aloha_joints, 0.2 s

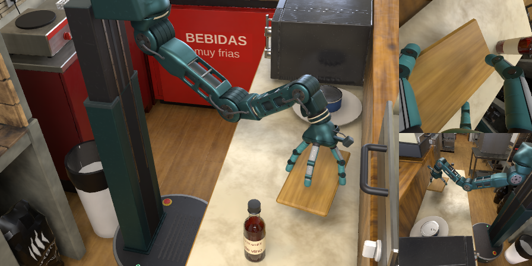R joints 20 55 72 -3 -91 128, 622 -294 119, -9 -55 -83, -93 -26 27, 132, tips 0 -88 150, 42 24 159, -76 44 151. Torso joints 633. Camera 655 -1253 1035, -27 74 -62, 96 28 -8
[0.355, 0.959, 1.262, -0.059, -1.595, 2.238, 0.90, 0.000, -0.088, 0.150, 0.042, 0.024, 0.159, -0.076, 0.044, 0.151, 0.633]

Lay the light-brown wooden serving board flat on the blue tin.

[0.264, 0.911, 1.382, -0.083, -1.672, 2.272, 0.80, 0.000, -0.064, 0.157, 0.041, 0.024, 0.159, -0.045, 0.026, 0.158, 0.633]
